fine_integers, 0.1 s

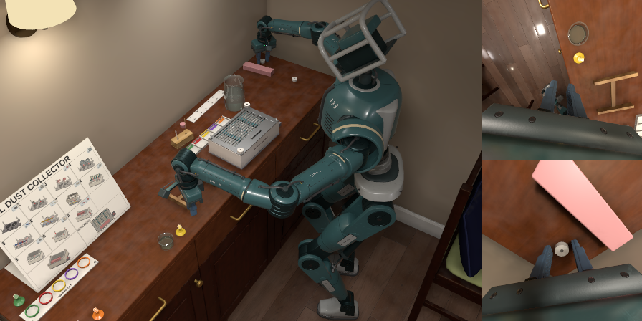R 462 -673 16, 7 -10 -99, 82 57 0, 37. L 538 413 153, 0 0 -100, 58 -81 0, 20. Base. Camera 169 1394 1359, 15 -70 -70, -99 -17 -4
46158,-67319,1575,13963,26863,-852,3663,53791,41314,15350,-29888,-9609,-44,1959,0,0,0

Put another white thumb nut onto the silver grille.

46158,-67332,1572,13966,26859,-858,0,53774,41322,15330,-29888,-9607,-44,1959,1,1,0
